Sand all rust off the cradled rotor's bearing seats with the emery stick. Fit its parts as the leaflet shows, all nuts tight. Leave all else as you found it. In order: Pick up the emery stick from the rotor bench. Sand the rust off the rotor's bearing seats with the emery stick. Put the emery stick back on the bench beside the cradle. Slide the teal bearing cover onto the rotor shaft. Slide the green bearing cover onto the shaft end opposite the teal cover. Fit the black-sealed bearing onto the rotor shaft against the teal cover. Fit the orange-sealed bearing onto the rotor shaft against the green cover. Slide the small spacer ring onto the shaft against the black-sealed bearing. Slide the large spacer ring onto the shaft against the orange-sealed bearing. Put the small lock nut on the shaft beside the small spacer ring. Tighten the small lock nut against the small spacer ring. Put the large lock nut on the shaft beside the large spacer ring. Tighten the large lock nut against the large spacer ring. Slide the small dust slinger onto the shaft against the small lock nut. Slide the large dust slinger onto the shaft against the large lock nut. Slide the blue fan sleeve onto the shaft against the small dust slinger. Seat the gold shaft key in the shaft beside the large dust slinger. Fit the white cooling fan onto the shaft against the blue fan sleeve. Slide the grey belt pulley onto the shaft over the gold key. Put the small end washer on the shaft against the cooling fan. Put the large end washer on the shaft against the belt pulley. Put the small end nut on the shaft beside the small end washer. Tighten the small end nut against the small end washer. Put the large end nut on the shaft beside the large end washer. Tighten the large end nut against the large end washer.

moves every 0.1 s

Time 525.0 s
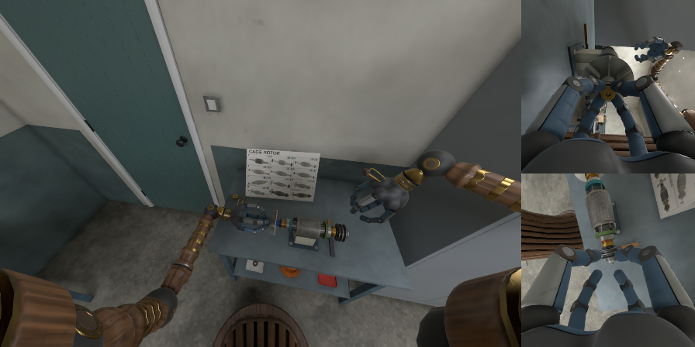C546 R599656347457591500585540535041t500469679i530500679m500530679r469500679e672575254 L506699358599501484513433573020t500519677i519500677m500480677r480500677e418678268 E500546

L497500499549500491500
L497500499541500493500
L497500499522500496500
L497500499507500499500
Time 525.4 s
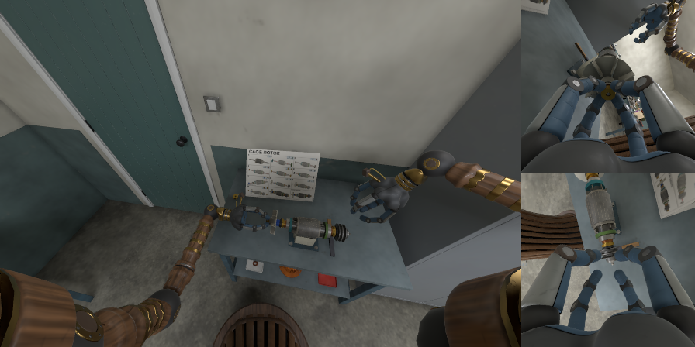C546 R599656347457591500585540535041t500469679i530500679m500530679r469500679e672575254 L506699358599500484504404527020t500520677i519500677m500480677r480501677e421679268 E500546

hold
hold
L497500499520500496500
L497500499540500493500e498499503
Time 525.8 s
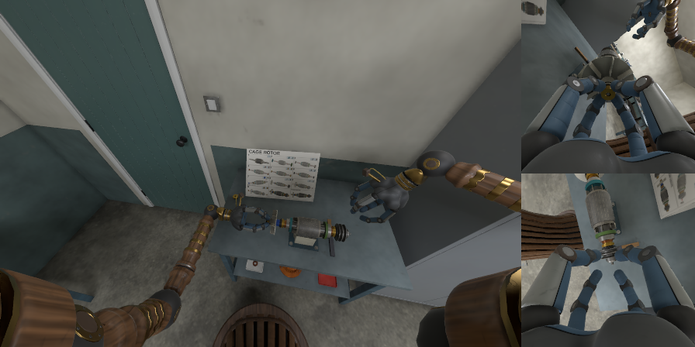C546 R599656347457591500585540535041t500469679i530500679m500530679r469500679e672575254 L506699358599500484502401516020t500520677i519500677m500480677r480501677e421679268 E500546

L497500499548500492500
L497500499548500492500
L497500499548500492500
L497500500548500492500
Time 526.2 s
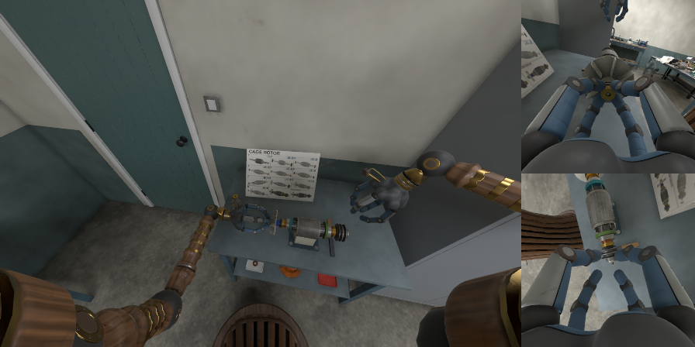C546 R599656347457591500585540535041t500469679i530500679m500530679r469500679e672575254 L506699358599500484491421440020t500520677i520500677m500480677r480500677e422679267 E500546

L497500500548500492500e497499504
L497500500548500492500
L497500500548500492500
L497500500548500492500
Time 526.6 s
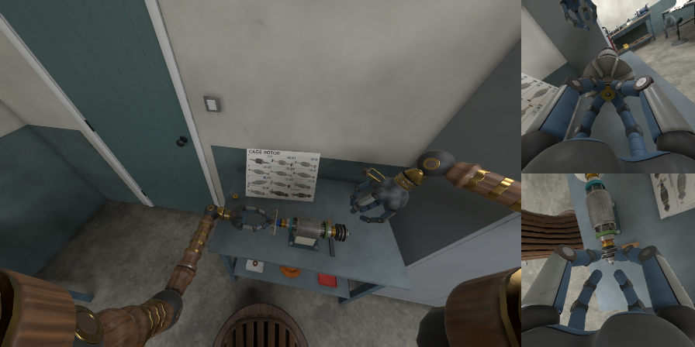C546 R599656347457591500585540535041t500469679i530500679m500530679r469500679e672575254 L506699358599500484484481403020t500520677i520500677m500480677r480500677e423679268 E500546

L497500500548500492500
L497500500548500492500i475500484r524500485e498499503
L497500500548500492500
L497500500548500491500
